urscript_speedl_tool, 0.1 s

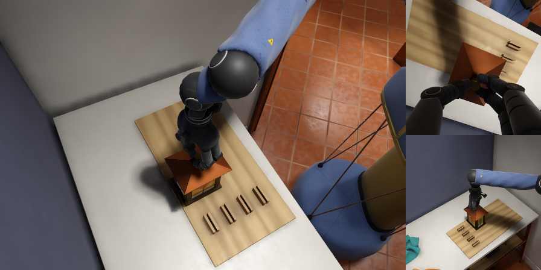R 24 759 400, 2 100 -2, 74 -3 -67, 8, tips 0 -16 176, 15 16 178, -15 13 177. Base. Camera 960, 4 85 52, 100 -5 0

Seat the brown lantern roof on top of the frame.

speedl(in_tool([0.001, -0.004, 0.021, 0.00, 0.00, 0.00]), a=5)
rq_move(255)
set_thumb([0.000, 0.000, 0.000])
set_index([0.000, 0.000, 0.000])
set_middle([0.000, 0.000, 0.000])
set_base([0.000, 0.000, 0.00])
